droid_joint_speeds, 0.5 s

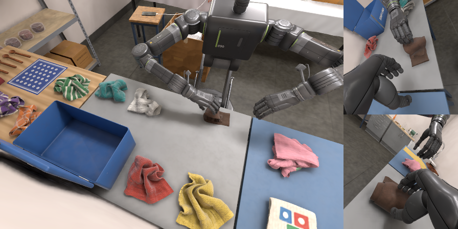R joints 74 46 -69 105 111 -50 -45, 458 -41 842, 1 36 -93, 3 93 36, 46, tips 15 16 124, 21 77 125, 4 78 125, -13 77 122, -28 80 109. L joints 96 58 -72 104 109 -72 -29, 478 190 927, 0 0 -100, -26 97 0, 55, tips 14 -12 125, 21 -82 125, 4 -82 126, -13 -82 122, -28 -85 109. Torso joints 182. Base. Camera 964 -108 1514, -53 -14 -84, -25 97 0

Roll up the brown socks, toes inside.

[-0.24, 0.04, 0.11, -0.06, 0.21, 0.08, -0.34, 0.51, 0.000, 0.000, 0.000, 0.000, 0.000, 0.000, 0.000, 0.000, 0.000, 0.000, 0.000, 0.000, 0.000, 0.000, 0.000, 0.00, 0.00, 0.00, 0.00, 0.00, 0.00, 0.00, 0.42, 0.000, 0.000, 0.000, 0.000, 0.000, 0.000, 0.000, 0.000, 0.000, 0.000, 0.000, 0.000, 0.000, 0.000, 0.000, -0.001, 0.000, 0.000, 0.000]
